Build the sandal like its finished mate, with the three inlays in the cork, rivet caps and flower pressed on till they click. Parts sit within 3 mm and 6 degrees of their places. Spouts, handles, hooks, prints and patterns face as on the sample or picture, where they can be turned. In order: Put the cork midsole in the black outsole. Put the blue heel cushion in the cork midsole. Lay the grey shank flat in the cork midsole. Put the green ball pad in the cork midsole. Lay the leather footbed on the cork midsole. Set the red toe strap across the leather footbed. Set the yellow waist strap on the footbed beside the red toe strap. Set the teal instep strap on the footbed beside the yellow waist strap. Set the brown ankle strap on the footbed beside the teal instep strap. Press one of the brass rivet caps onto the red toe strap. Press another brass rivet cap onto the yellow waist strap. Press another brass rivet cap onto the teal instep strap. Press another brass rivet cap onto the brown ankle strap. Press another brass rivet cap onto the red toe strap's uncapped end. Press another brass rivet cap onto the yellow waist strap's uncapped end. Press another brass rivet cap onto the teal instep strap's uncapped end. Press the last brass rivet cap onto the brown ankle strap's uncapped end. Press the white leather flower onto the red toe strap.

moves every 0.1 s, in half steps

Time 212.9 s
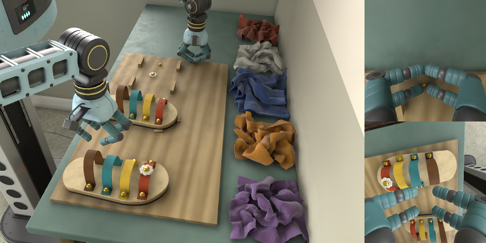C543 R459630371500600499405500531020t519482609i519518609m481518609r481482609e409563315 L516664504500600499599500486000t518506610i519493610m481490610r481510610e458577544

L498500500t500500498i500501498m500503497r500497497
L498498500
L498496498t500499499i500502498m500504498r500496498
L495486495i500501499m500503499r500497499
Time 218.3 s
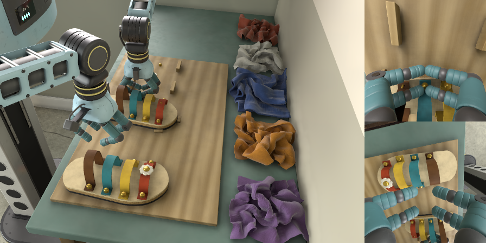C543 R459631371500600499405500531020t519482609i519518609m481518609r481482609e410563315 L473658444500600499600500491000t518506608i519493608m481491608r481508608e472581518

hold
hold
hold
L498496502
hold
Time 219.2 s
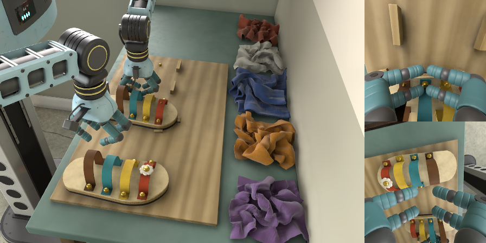C543 R459630371500600499405500531020t519482609i519518609m481518609r481482609e409563315 L473657445500600500600500491006t518511609i519489608m481489608r481511608e473580518

L501494510
L506484527r500504500
L512480559500502500500
L521482594
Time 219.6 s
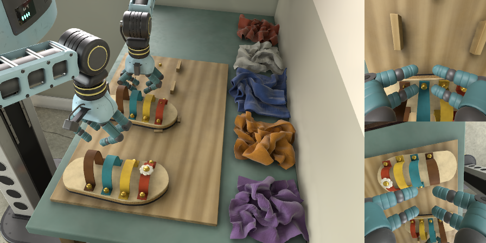C543 R459631371500600499405500531020t519482609i519518609m481518609r481482609e409563315 L474655448501600500600499491020t518518609i519482609m481482609r481518609e471579522

L527490621500504500500
L531496637
L532504643500504500500
L532508643e421482598
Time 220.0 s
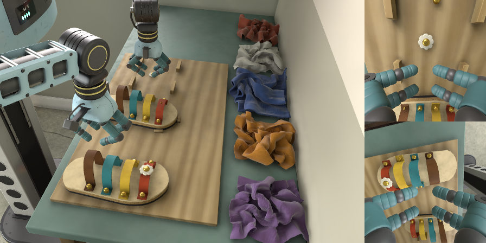C543 R459630371500600499405500531020t519482609i519518609m481518609r481482609e409563315 L479654469500600499599499489020t518518609i519482609m481482609r481518609e462576540

L531512639502504500500e423480583
L530514631502504500500
L526514614
L521512594502502500500
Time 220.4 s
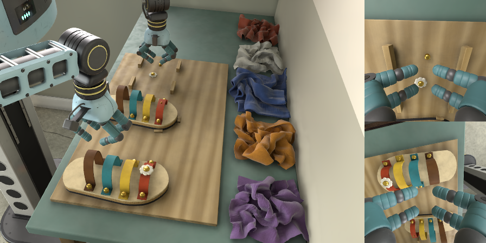C543 R459630371500600499405500531020t519482609i519518609m481518609r481482609e409563315 L484656490500600499599500487020t518518609i519482609m481482609r481518609e449573553

L515508567502502500500
L507506537
hold
hold
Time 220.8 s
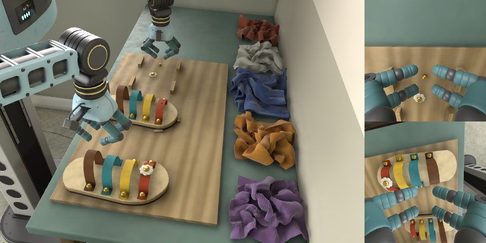C543 R459630371500600499405500531020t519482609i519518609m481518609r481482609e410563315 L486657498500600500599500486020t518518609i519482609m481482609r481518609e445573556

hold
hold
L498498500
hold
hold
L498498498
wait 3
L498508498
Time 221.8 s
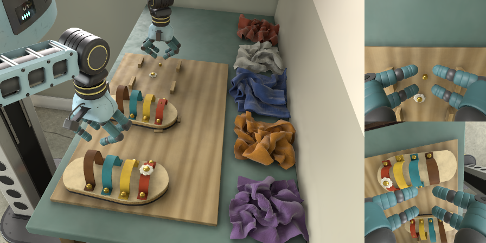C543 R459630371500600499405500531020t519482609i519518609m481518609r481482609e410563315 L486657498500600500599500486020t518518609i519482609m481482609r481518609e445573556

L498518498
L498526498
L498528500
L498526500
